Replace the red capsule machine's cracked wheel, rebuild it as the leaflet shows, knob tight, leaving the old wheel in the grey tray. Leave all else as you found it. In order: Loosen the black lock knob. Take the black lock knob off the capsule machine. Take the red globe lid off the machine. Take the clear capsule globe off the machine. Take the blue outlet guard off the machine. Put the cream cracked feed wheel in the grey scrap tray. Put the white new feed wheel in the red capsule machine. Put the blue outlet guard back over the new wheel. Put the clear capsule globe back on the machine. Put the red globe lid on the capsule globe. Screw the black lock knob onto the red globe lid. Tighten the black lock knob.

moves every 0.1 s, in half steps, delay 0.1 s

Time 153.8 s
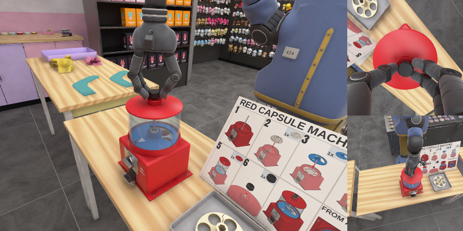C528 R487551381500600500401500512027t500473677i515523678m485522679e525409476

Ri500499500
R504498499500516500500t500506498i500497498m500494498e472520510
R504498499500556500500t500511497i500494497m500491497e434548530
R502498500500590500500t500509497
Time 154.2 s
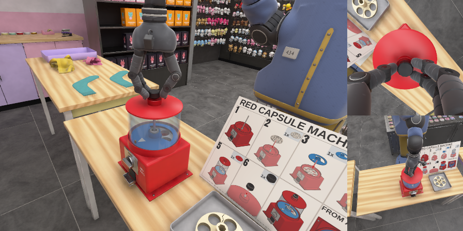C528 R487551381500600500401500516026t500473677i515522678m485522679e524410477

R502498500500606500500t500509498i500493498m500490497
R504496499500608500500t500511497i500493498m500490497
R504498499500608500500t500513495i500492497m500489496
R504498501500606500500t500514495i500490497m500488496
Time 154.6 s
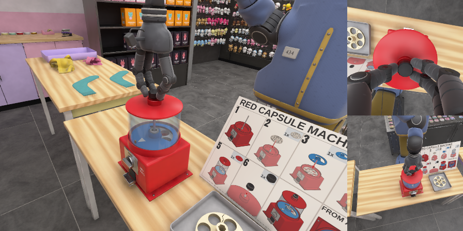C528 R487551381501600500436500577023t500475676i515520678m485520678e512420483

R504498501500606500500
R504496501500604500500e473532506
R504496501500602500500i500491497
R504496501500600500500
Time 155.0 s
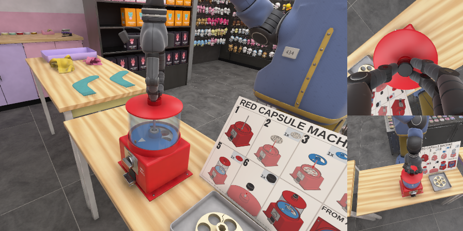C528 R487552381501600500507500600023t500475676i515520678m485520678e505427486

R504498501500600500500
R504496501500602500500e478532500
R504496499500604500500
R504496499500604500500e480530499
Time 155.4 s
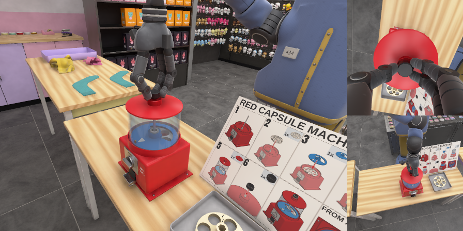C528 R487552381500600499572500569023t500475676i515520678m485520678e500433488

R504496501500602500500
R504496501500600500500
R504496499500602498500e482530501
R504496499500602498500
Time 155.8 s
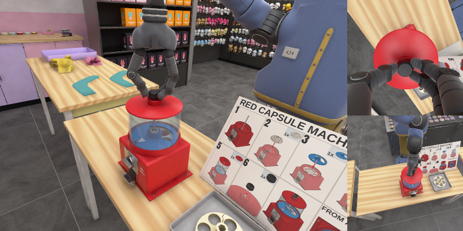C528 R487552381500600500600500501023t500475676i515520678m485520678e496439488

R504496499500602500500
R504496499500602500500e484528501
R504496501500602500500
R504496499500600500500e486524500
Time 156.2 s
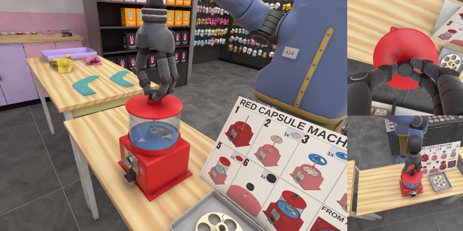C528 R487552381500600500574500433023t500475676i515520678m485520678e493445489

R504496499500602500500
R504496499500600500500
R502496498498594500500e494514499
R502496500498590500500e506488499
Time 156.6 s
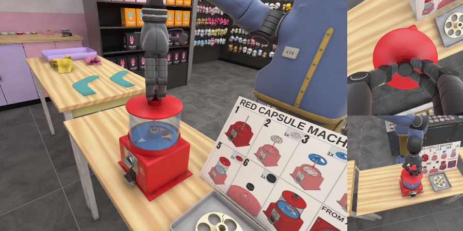C528 R487552381500600500510500401023t500475676i515520678m485520678e490450489

R504496501500594500500
R504496499500596500500t500512495i500492497m500489496e492514497
R502496498500572500500t500506498i500496499m500495498
R502496498500534500500t500499500i500501500m500501500
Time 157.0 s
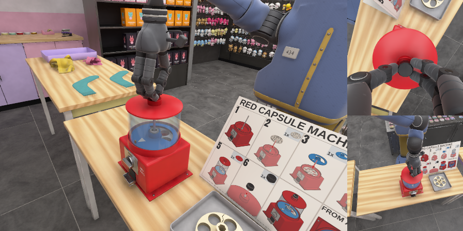C528 R487552381500600500445500416023t500475676i515520678m485520678e490450489

Rt500498500i500502500m500502500
Rt500497500i500503500m500503500
hold
Rt500499500
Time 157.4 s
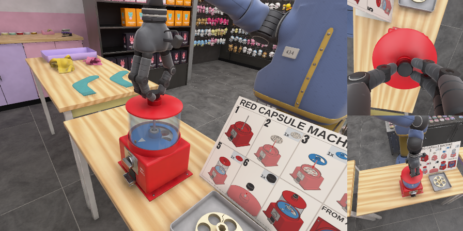C528 R487552381500600500433500425028t500472676i515522678m485523678e490450488

R504498501500472502500t500497500i500507500m500507500e510482500
R504498501500434502500t500498500e516470501
R504496501500408500500
R504496501500400500500e512480498
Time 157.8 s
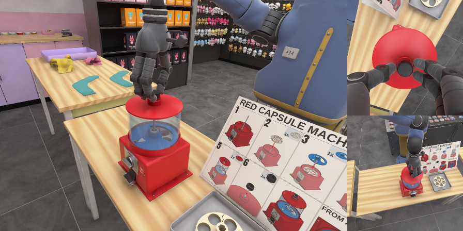C528 R487552381500600500459500409037t500469676i515528678m485528678e492446489

R502498500500400500500
R502498498500398500500e515476494
R502498498502398500500
R504496499502398502500
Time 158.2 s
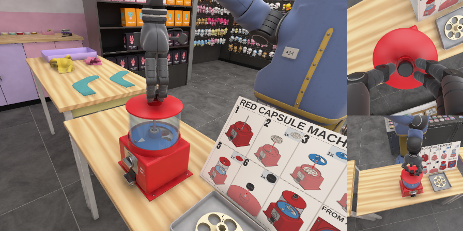C528 R487552381500600500531500405038t500469676i515530678m485530678e495441489

R504496499500398502500e515478496
R502496500500398500500
R502498500500398500500e517476495
R502498500500398500500
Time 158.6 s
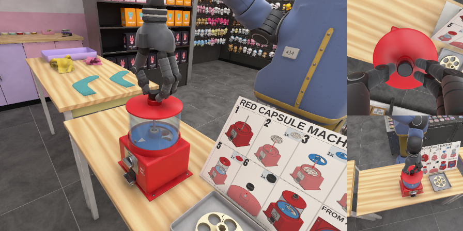C528 R487552381500600500587500451038t500469676i515530678m485530678e498436487

R504498499500398500500
R504496499500398502500e522474489
R504498501500396502500
R504496501500398502500e524472488
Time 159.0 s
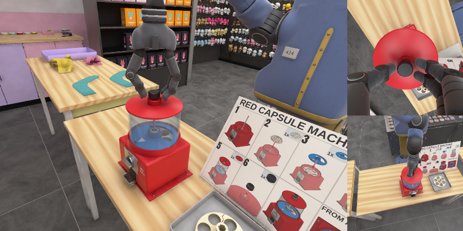C528 R487552381500600500597500524038t500469676i515530678m485530678e503430486

R502496500500400500500
R502496498500400500500
R502498498500398500500e527474482
R504498501502394502500
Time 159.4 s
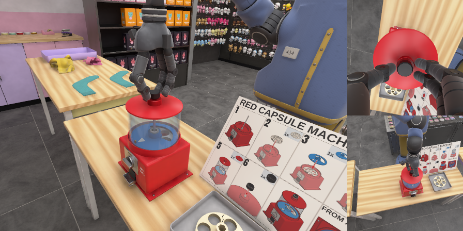C528 R487552381501600500556500583038t500469676i515530678m485530678e508424484

R504496501500392502500
R504496501500394500500e531474483
R502496500500396500500
R502498498500394502500
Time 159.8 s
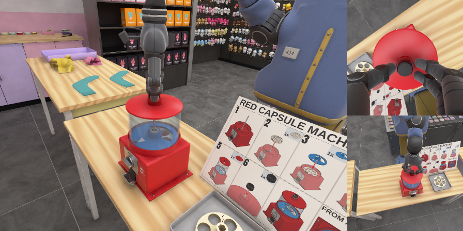C528 R487552381501600500481500598038t500469676i515530678m485530678e516417481

R504498499500396500500
R504498501500400500500e532478475
R502496500500402500500t500505500i500495500m500494500e523484481
R502496500500402502500e508496489
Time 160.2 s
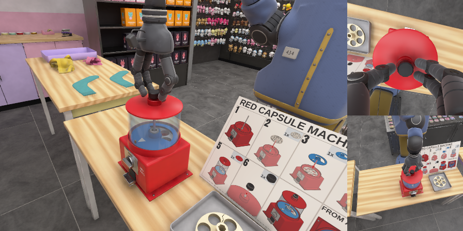C528 R487552381500600500419500559038t500469676i515530678m485530678e523411477

R502498500500414500500i500495500e497504495
R502498500500446500500t500505500i500495500m500494500
Rt500499500i500495500m500494500
Rt500499500i500495500m500494500
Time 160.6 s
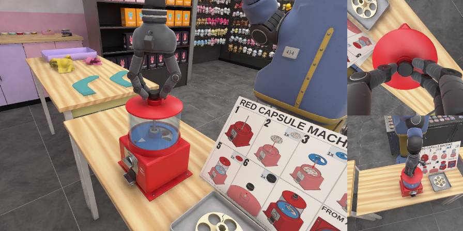C528 R487552381500600500401500512027t500474677i515523678m485523678e525409476

R502496498500500500500t500499500i500499500m500499500
Rt500508498i500497499m500496498
Rt500514496i500493497m500492497
R504498499500510500500t500518494i500489496m500488495e479516507
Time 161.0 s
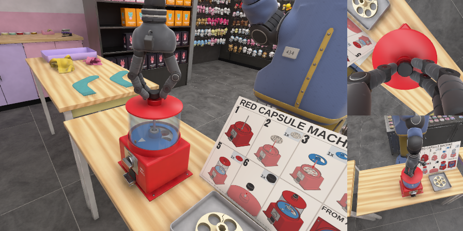C528 R487552381500600500401500512025t500474677i515522678m485521678e526409476

R504496499500548500500t500522492i500485495m500484494e439546529
R502496500500586500500t500523490i500482493m500481492
R500496500500604500500t500526489i500479492m500478491
R502496500500608500500t500530486i500477491m500476490
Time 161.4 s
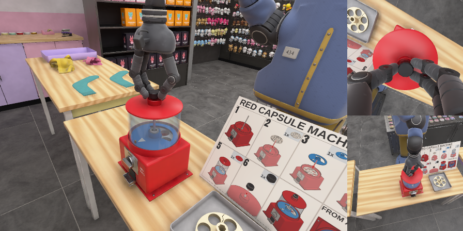C528 R487552381501600500414501551022t500476676i515520678m485520678e517416480

R502496500500608500500i500478491
R502496500500604500500
R502496500500604500500
R504494501500604500500
